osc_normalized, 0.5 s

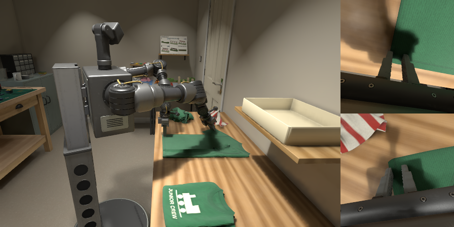R 746 -11 19, 58 7 -81, 12 -99 1, 19. L 398 54 15, 0 0 -100, -41 -91 0, 20. Base. Camera -87 -955 566, 43 83 -34, 89 -45 2

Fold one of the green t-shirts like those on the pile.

[0.011, 0.000, -0.019, 0.000, 0.000, 0.000, 0.65, -0.003, -0.003, -0.014, -0.002, -0.004, -0.013, 0.64, 0.000, 0.000, 0.000]
